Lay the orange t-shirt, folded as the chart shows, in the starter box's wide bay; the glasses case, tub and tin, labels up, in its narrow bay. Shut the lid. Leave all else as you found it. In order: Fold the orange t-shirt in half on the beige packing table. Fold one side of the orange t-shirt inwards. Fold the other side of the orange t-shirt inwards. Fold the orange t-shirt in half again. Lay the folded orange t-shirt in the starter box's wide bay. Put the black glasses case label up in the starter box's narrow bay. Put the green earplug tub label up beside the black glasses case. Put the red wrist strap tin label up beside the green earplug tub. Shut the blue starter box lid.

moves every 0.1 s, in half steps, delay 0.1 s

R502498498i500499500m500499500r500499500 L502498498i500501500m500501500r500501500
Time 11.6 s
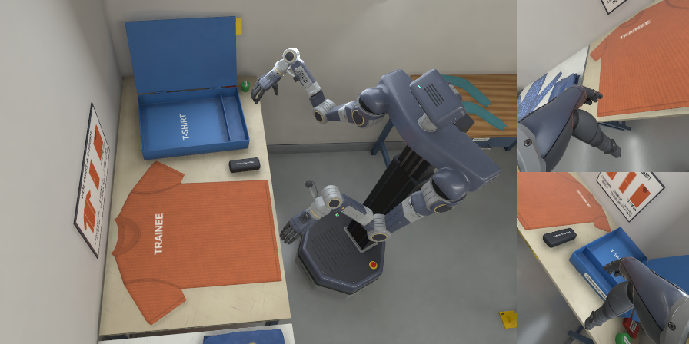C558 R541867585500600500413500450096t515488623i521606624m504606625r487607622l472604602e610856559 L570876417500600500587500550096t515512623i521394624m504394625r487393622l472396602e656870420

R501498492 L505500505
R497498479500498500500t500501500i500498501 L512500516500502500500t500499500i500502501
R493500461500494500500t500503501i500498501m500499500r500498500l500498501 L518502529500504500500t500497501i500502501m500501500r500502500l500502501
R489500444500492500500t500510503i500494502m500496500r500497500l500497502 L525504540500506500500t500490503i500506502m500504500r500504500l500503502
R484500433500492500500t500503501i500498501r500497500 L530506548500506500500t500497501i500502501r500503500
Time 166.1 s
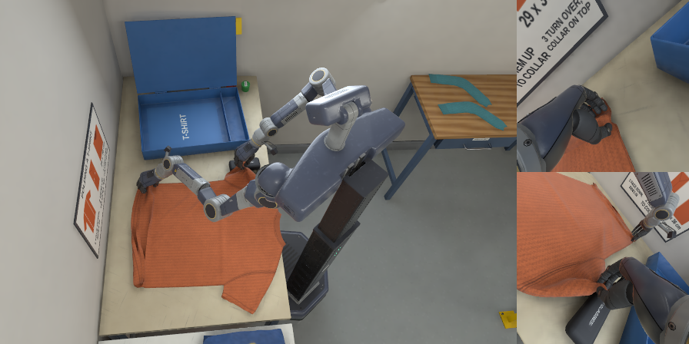C558 R519902508500600500414500449000t517546621i522562625m504560625r488557622l473559609e595809559 L412916482497600500600503508029t515472623i521430625m504428625r488431622l473429609e493855426

Lt500508501i500496500
Lt500507501
Lt500499500i500501500r500505500l500505500
L504504497t501493499i500504500m500502500
Lt501488498i500506499m500503499
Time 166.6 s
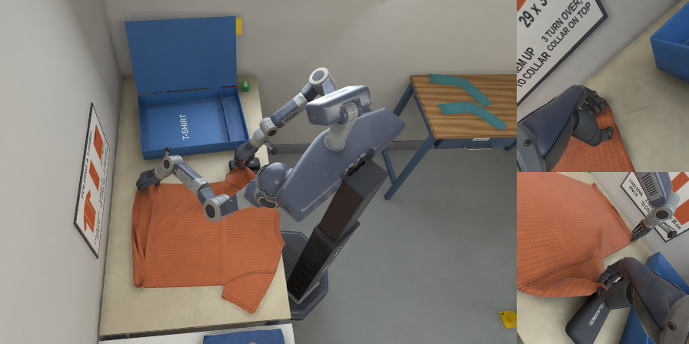C558 R519902508500600500414500449000t517546621i522562625m504560625r488557622l473559609e595809559 L412916482498600500600502508037t515478624i521427625m504426625r488428622l472426609e493855426

Lt501486497i500506499m500504499
L502502498t501487497i500506499m500504499r500502500l500502500
Lt501491498i500505499m500504500r500502500
L504500499t500496499r500503500l500503500
Lt500499500i500503500m500502500r500503500l500503500
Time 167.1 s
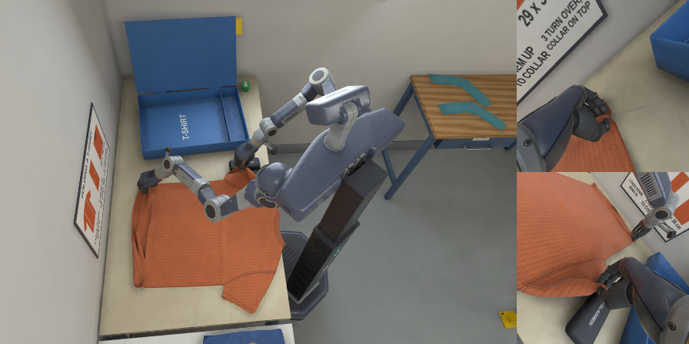C558 R519902508500600500414500449000t517546621i522562625m504560625r488557622l473559609e595809559 L413916482498600500600502508013t516461621i521435624m504432624r488433622l472430609e494855426

L504500499t500500501m500502501r500503500l500503500
L504500499t500501501i500501500l500503500
Lt500503502i500500501r500502500
Lt499504502i500499501r500503500l500503500
Lt499504502
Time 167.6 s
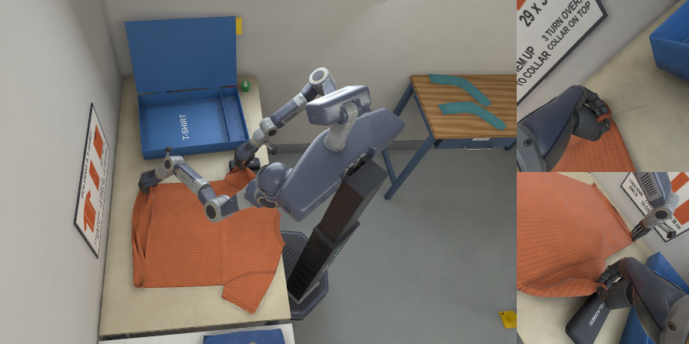C558 R519902508500600500414500449000t517546621i522562625m504560625r488557622l473559609e595809559 L413916482498600500600502508012t516463622i521437624m504434625r488436622l472435610e494855425

Lm500501500r500502500l500502500
Lt500503501r500502500l500502500
hold
L504502499t500504501r500499500l500499500
Li500501501m500503501r500498500l500497500
Lt500499500i500501500m500500501r499500500l501500500
L504502499t500492498i500504499m500502499r500502500
Lt501488497i500506498m500502499l500503500
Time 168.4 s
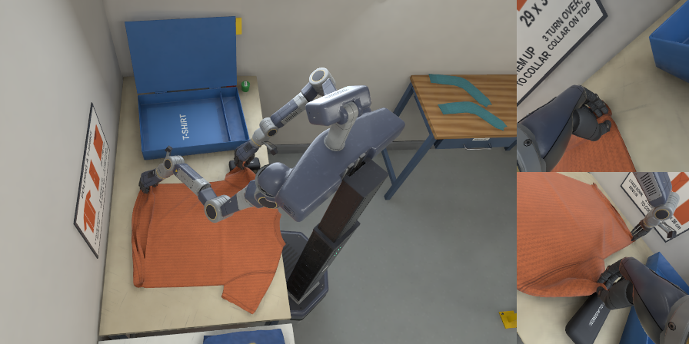C558 R519902508500600500414500449000t517546621i522562625m504560625r488557622l473559609e595809559 L413916482498600500600502508014t516465623i521437625m504436625r487438622l472436610e494855425

Lt500492498i500504499
Lt501494498i500503499m500502500r500501500
Lt501489496i500506498m500504499r500502500l500501500
L504502501t502486494i500508497
Lt503480491i499512496m500506498
Lt503480490m500506498l500501500
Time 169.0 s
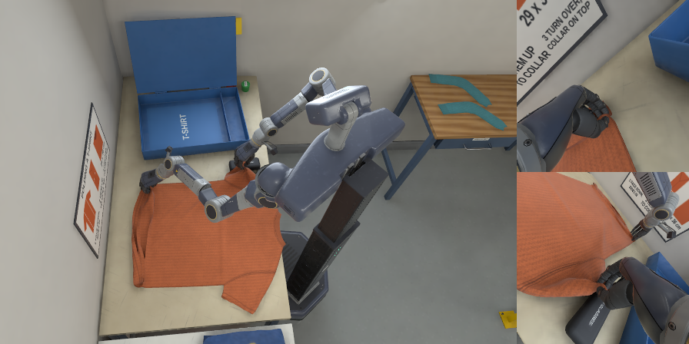C558 R519902508500600500414500449000t517546621i522562625m504560625r488557622l473559609e595809559 L413916482498600500600502508002t515457622i521441624m504439624r488442622l472439609e494855425

L504500499t503480490i499513496r500501500
Lt503479489m501506498l500502500
Li500514495m501507498r500501500
Lr500502500
Lt503478490
Lt503478489i499514494l500501500
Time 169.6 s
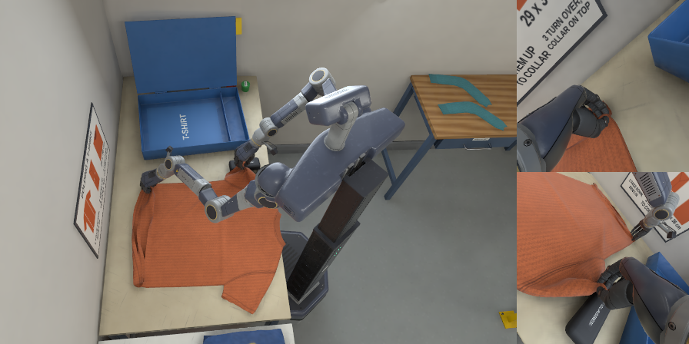C558 R519902508500600500414500449000t517546621i522562625m504560625r488557622l473559609e595809559 L414916482498600500600502508001t515456622i522441625m504440624r488444622l472442609e494856425

Li499515494m500507497
Lt503478489m500508497
hold
R502498498
R503490496 L503492496500500498500
R503482494500498500500 L505482495
R504472488 L503470492500500498500
R504464482502498500500 L503462490500500498500r500501500
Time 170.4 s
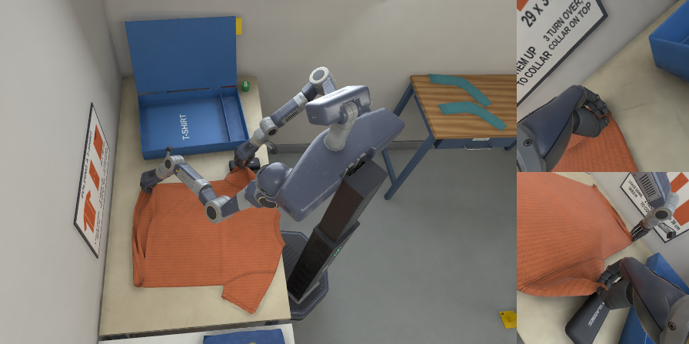C558 R519900508500600500414500449000t517546621i522562625m504560625r488557622l473559609e596808559 L414914482499600500600501508001t516456622i522441625m504440625r488444622l472443609e495856425

R505462478 L504460486502500498500
R506464472500498500500 L504466482
R505464464 L503472480502500500500e498502482
R506468456 L503476478502500500500
R504472454 L503478476504500501500
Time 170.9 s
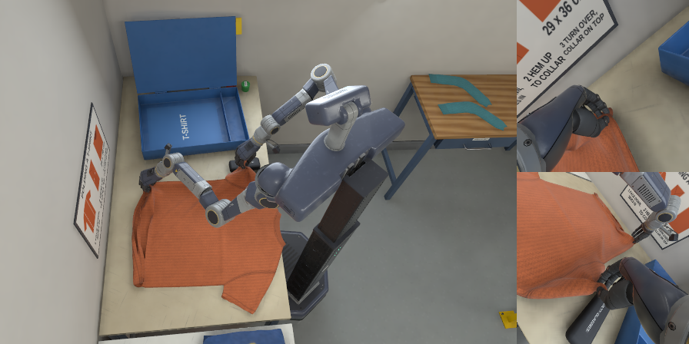C558 R520891502500600500415500447000t517546621i522562625m504560625r488557622l473559609e596804560 L415905478499600501600501508001t516456622i522441625m504440625r488445622l472443609e495857421

R504476452 L503480474504500501500
R506482450 L503484474504500501500
R506488452502500500500 L503486474504500501500
R504490452e475520489 L504488472506500501500
R504492450504500503500e472520486 L506490471506500499500
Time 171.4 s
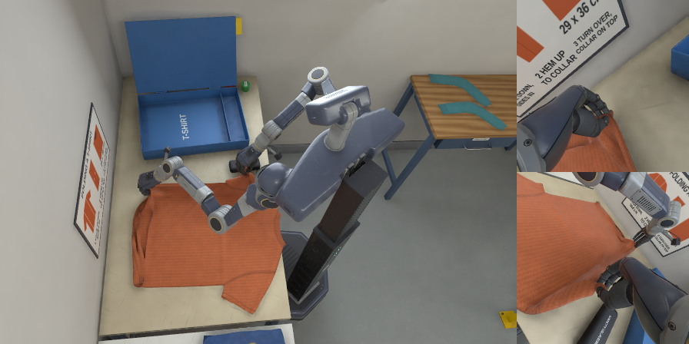C558 R521885489500600501415501448000t517546621i522562625m504560625r488557622l473559609e592808558 L415901472499600505600501508001t516456622i522441625m504440625r488445622l472443609e499859416

R505494448e470524484 L506490469506500499500
R505494448504500501500e468526482 L504490468508500501500
R505494448 L504492470508500501500
R505496448504500501500 L504494470506500501500
R505498448506500501500 L506498471506500501500
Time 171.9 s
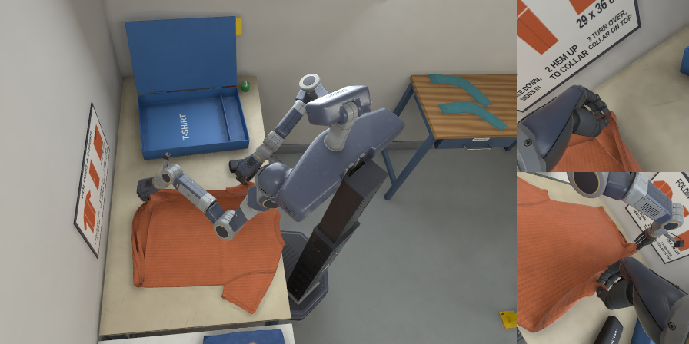C558 R522883476500600504415502448000t517546621i522562625m504560625r488557622l473559609e584815553 L416898464499599512600500508001t516456622i522441625m504440625r488445622l472443609e504862411

R504500450506498501500 L506500472508500501500
R504504450506498501500 L503502474508500501500
R504508450508500501500 L504504472508500501500
R505510448508500501500e453520458 L504506472510500501500
R505512448508500503500e455518456 L505510474510500501500
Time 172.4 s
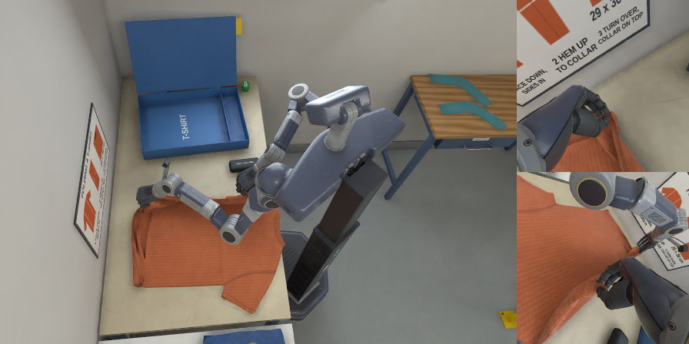C558 R522884462499600510415504447000t517546621i522562625m504560625r488557622l473559609e573821544 L416899456498598518600501508001t516456622i522441625m504440625r488445622l472443609e510865408

R504514452508500503500e460518454 L503510476508500501500
R504516452508500501500e462518453 L503510476508498501500
R504516454508500501500e464516451 L505510476508500501500
R506518454508500501500e468516451 L505512476508500503500
R506520456508500501500e470516450 L505512478508500503500
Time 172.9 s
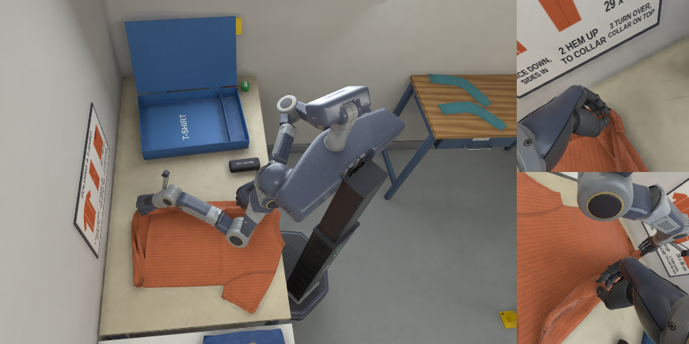C558 R523888449498598517415508448000t517546621i522562625m504560625r488557622l473559609e561826531 L417902450497596527600501508001t516456622i522441625m504440625r488445622l472443609e516867407

R506524456508500501500e472516448 L505512480508500501500
R505528458508500503500e477516447 L503514480508500501500
R503532460510500503500 L504514482508500501500
R503534462510500501500 L504514482508500501500
R505534462508500501500 L504514484508500501500
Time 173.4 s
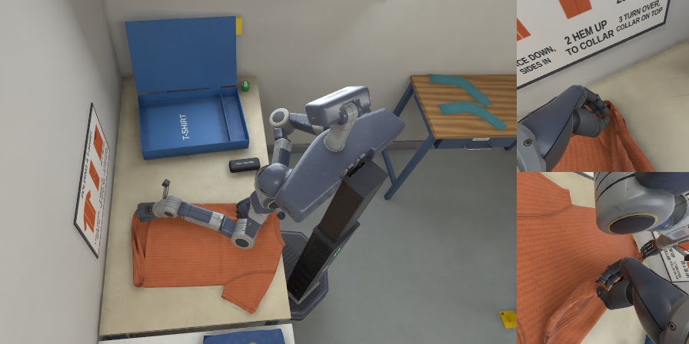C558 R523896438497597525415511449000t517546621i522562625m504560625r488557622l473559609e554831516 L417906445496594534600502509001t516456622i522441625m504440625r488445622l472443609e521868406

R504534466508500501500 L502514484508500501500
R504536470506500501500 L504516486506500501500
R503536474506498503500 L504514488506500501500
R505534476504498503500e497508463 L503512490506500501500
R504528482504500501500 L503510492
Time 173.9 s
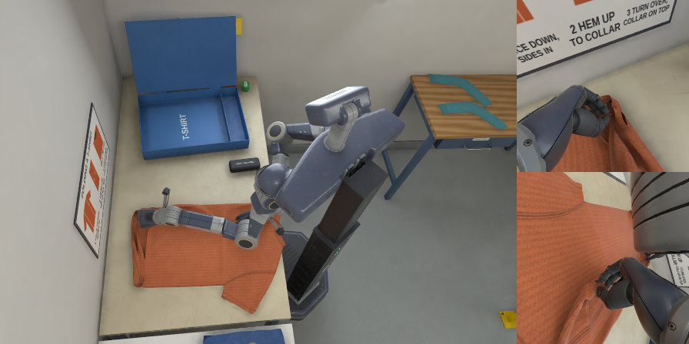C558 R524906429496595532415514450000t517546621i522562625m504560625r488557622l473559609e552835503 L417911441495592540600502508001t516456622i522441625m504440625r488445622l472443609e523869406

R502520488 L503508496502500500500
R503510494
L502500498
hold
hold
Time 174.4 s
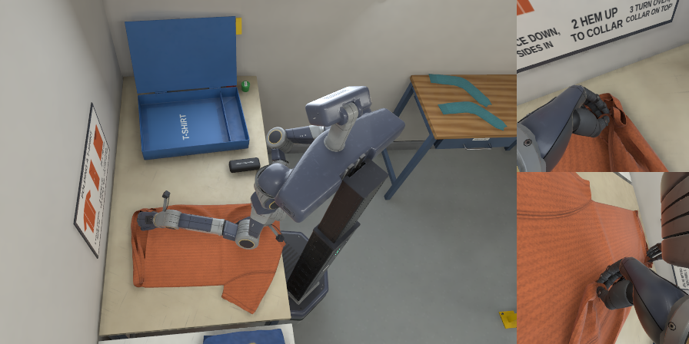C558 R524910426496594534415515450000t517546621i522562625m504560625r488557622l473559609e552837498 L417912440495591542600502508000t516456622i522441625m504440625r488445622l472443609e523868406

hold
hold
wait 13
R503492506498500500500 L501494506
R502484514496500499500 L502488512502500500500
R501474522494500499500 L501482520
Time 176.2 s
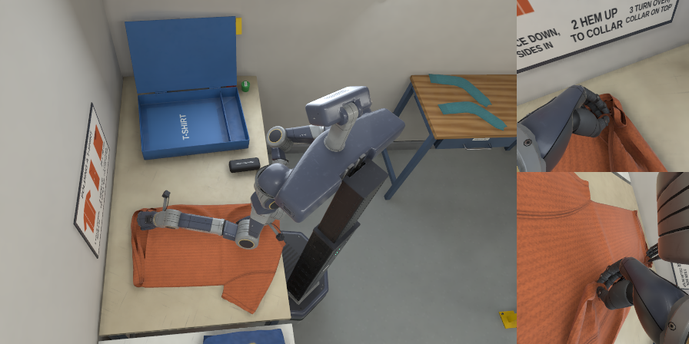C558 R524909427496594533415514450000t517546621i522562625m504560625r488557622l473559609e552836500 L417912441495591542600501509000t516456622i522441625m504440625r488445622l472443609e523868406

R502468531492500499500 L501480524504500501500
R501464536492500499500 L500476528
R501462538490500499500e509480558 L500476528504500501500
R501462540490500499500 L500478528504500501500
R501464542490500499500 L501480526504500501500
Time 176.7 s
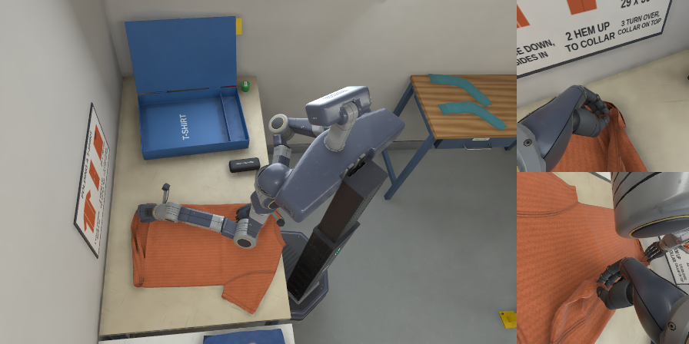C558 R524900436497597525415511449000t517546621i522562625m504560625r488557622l473559609e554833513 L417907448495589545600501509000t516456622i522441625m504440625r488445622l472443609e522868406

R501464542490500499500 L501480524506500503500
R500466544492500499500 L501482522506500503500
R500468544492500499500 L501484520506500501500
R502468547492500499500e527474554 L501486520506500501500
R502470547492500499500e529470552 L501486520506500501500
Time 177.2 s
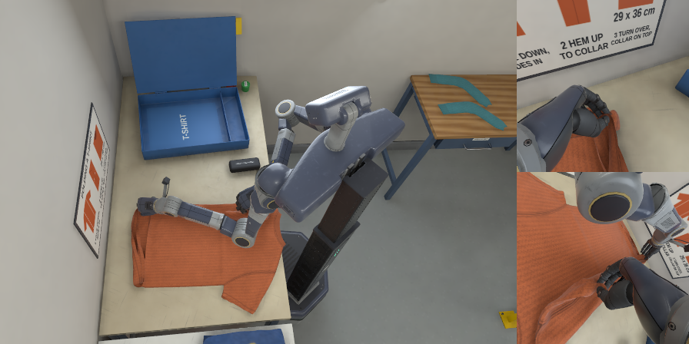C558 R523891448498599517415507448000t517546621i522562625m504560625r488557622l473559609e561829529 L416902455494587549600502509000t516456622i522441625m504440625r488445622l472443609e520868407

R500470546492500499500 L502486518508500501500
R500472548492500499500 L502488518508500501500
R501474551492502499500 L504490519506500501500
R501478551492502499500 L502488518508500501500
R501480553492500499500 L500490518510500501500
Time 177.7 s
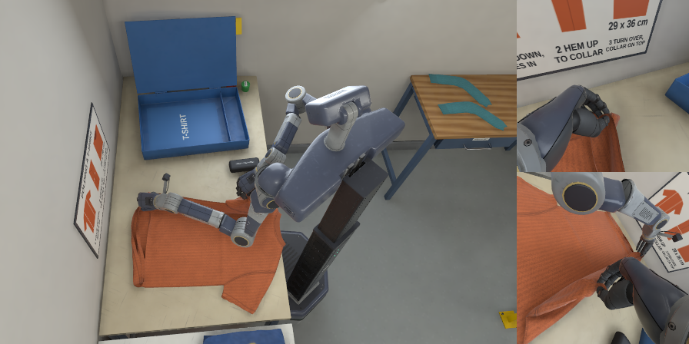C558 R523884461499600509415504448000t517546621i522562625m504560625r488557622l473559609e571822543 L416899460493584554600502509000t516456622i522441625m504440625r488445622l472443609e520868407

R501484551492500499500 L500492514516500502500
R501488542e532468530 L501494510520500503500
R500498512502500500500 L502498500520500503500
R503510480508500499500 L503502492520500503500
R504520454510500499500 L502506484520500503500
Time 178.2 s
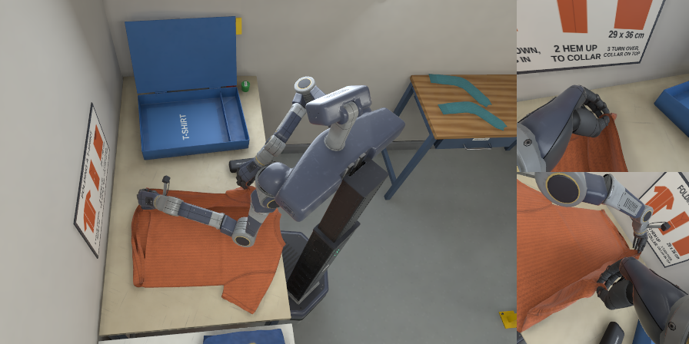C558 R522882469499600506415503448000t517546621i522562625m504560625r488557622l473559609e579815551 L416898463492574567600502509000t516456622i522441625m504440625r488445622l472443609e521868408

R504524440512500502500 L503508480520500503500
R504528438512500502500 L502510482518500502500
R504528442510500501500 L502510482518500502500
R505530448510500503500 L502508484518500502500
R506532452512500504500 L504508486516500502500
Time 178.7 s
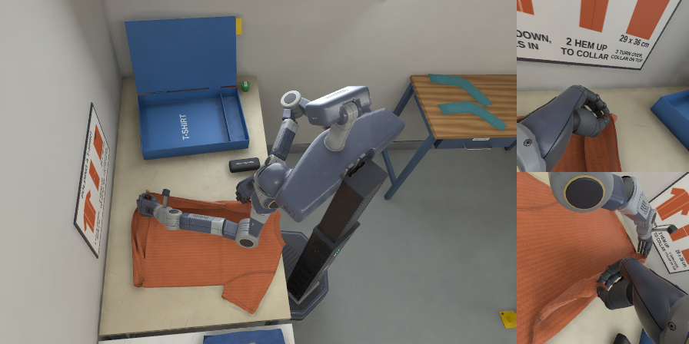C558 R523889455499599516415508448000t517546621i522562625m504560625r488557622l473559609e566824538 L416900459491561579599503510000t516456622i522441625m504440625r488445622l472443609e524868407

R506534456512500502500e463518445 L504508486516500500500
R504534456512500502500 L502508486516500500500
R503536458510500501500 L502508486516500502500
R503536460510500501500 L502510486516500504500
R505540464510498501500 L504510486514500502500
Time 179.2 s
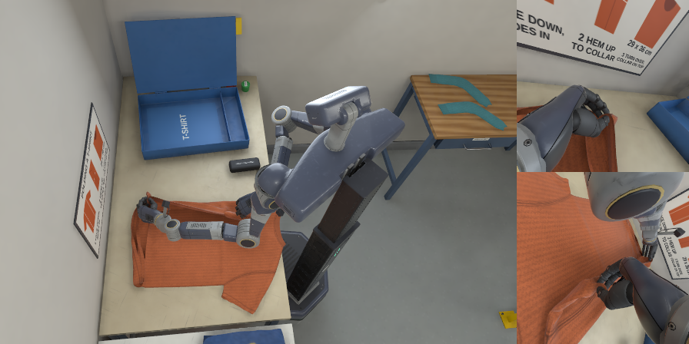C558 R523899443498596527415512449000t517546621i522562625m504560625r488557622l473559609e557830522 L416903455490548587599503510000t516456622i522441625m504440625r488445622l472443609e524869407

R504540466508498503500 L502508488512500502500
R504540470506500503500e490516456 L502508488510500501500e491498491
R503538474506500501500 L503508490508500501500
R505530480504500501500 L503506490506500501500
R504520486 L503502494506500501500
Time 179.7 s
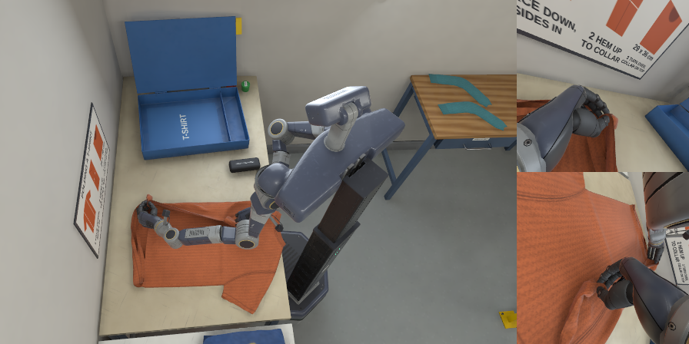C558 R524909435497594534415515450000t517546621i522562625m504560625r488557622l473559609e554835508 L416905452489539591599503511000t516456622i522441625m504440625r488445622l472443609e523868406

hold
R502502498 L502498500
hold
hold
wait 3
R502498500502500500500
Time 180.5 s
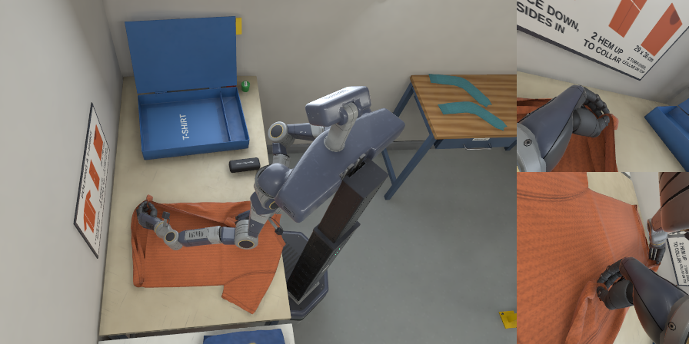C558 R524911434496594534415515450000t517546621i522562625m504560625r488557622l473559609e554837506 L416906452489537592599503511000t516456622i522441625m504440625r488445622l472443609e522868406

hold
R502500498 L502498498
R502502498 L501500492
R504504499t501517492i498485495 L498500486t502480490i498513495m501507497
R504504499t501515494i498486496m500495498 L496500485t501485494i498511497m500505498
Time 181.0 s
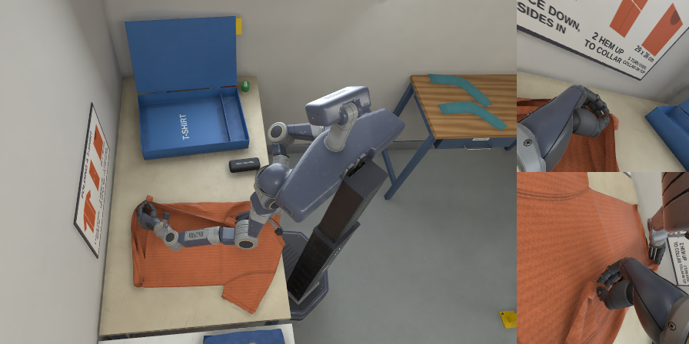C558 R523912434496594534415515450000t517546621i522562625m504560625r488557622l473559609e554837505 L415906451489537592599503511000t516456622i522441625m504440625r488445622l472443609e522868406

Rt501513494i499487496 L498500488t501488495i498510497
Rt500507497i500490497m500497499r500501500l500501500 L497500490t501493497i499507498m500503499r500498500l500499500
R502500500t499493501i500497499m500501500r500505500l500505500 L497498492t500505501i500500499m500499500r500494500l500494500
Rt498485503i500502500m500503501r500507500l500507500 L497496494t500513502i500495500m500496500r500492500
Rt498484503i500503500m500504501r500507500l500506500 L495496495t500513502m500496501r500493500l500493500
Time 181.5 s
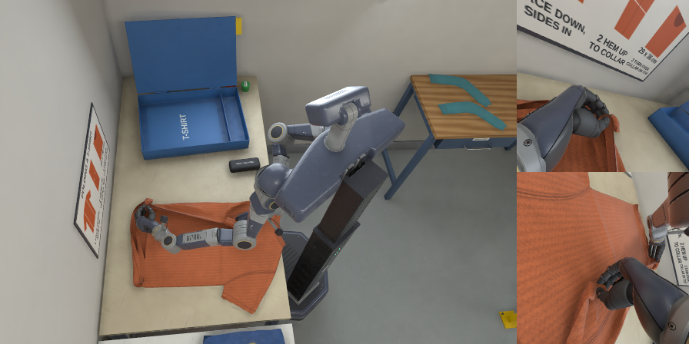C558 R523912434496594534415515450004t516542622i521561625m504561625r488560622l472562609e554837505 L414906448489537592599503510004t515459623i521442624m504440625r488441622l472439609e520868405

R502498498t499485502i500507500m500506500r500506500l500506500 L495498495t500513501i500492501m500494501r500493500l500493500
R503496496t500493501i500504500m500504500 L497498496t500507500i500496500
R503494494t500494500i500506500m500506500r500506500l500506500 L499496494t500506500i500494500m500494500r500494500l500494500
R503492492 L499494490
R503488490498500502500t500495500i500506500m500506500r500506500l500506500 L502492482496500499500t500506500i500494500m500494499r500494500l500494500
